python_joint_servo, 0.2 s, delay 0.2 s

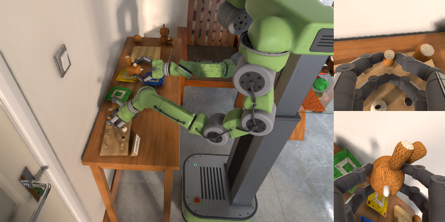R joints -21 -62 64 100 108 52 -106, 504 -195 976, 94 -28 -22, 4 -53 85, 38, tips 20 -30 145, 18 24 145, -18 22 146, -18 -30 146. L joints -22 -19 50 75 148 74 -96, 596 38 835, 69 -9 -71, -13 -99 0, 14, tips 19 14 146, 18 -15 147, -18 -5 142, -18 5 142. Torso joints 663. Base. Camera 319 784 1643, 2 -72 -70, -100 -5 2
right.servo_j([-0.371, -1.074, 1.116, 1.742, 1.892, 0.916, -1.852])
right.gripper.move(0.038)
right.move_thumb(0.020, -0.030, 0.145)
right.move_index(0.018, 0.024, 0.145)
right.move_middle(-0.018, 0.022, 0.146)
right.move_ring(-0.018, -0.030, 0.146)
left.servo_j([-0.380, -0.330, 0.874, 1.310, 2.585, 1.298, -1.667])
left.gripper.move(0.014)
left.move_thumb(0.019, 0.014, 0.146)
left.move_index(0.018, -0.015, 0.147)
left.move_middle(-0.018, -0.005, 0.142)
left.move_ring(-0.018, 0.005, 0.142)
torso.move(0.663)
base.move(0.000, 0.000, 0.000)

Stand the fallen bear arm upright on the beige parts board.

right.servo_j([-0.372, -1.074, 1.115, 1.743, 1.890, 0.916, -1.851])
right.gripper.move(0.023)
right.move_thumb(0.018, 0.015, 0.123)
right.move_index(0.018, -0.031, 0.105)
right.move_middle(-0.018, -0.031, 0.095)
right.move_ring(-0.018, 0.031, 0.103)
left.servo_j([-0.379, -0.326, 0.853, 1.301, 2.594, 1.265, -1.651])
left.gripper.move(0.000)
left.move_thumb(0.019, -0.008, 0.135)
left.move_index(0.018, 0.018, 0.129)
left.move_middle(-0.018, 0.014, 0.132)
left.move_ring(-0.018, -0.014, 0.132)
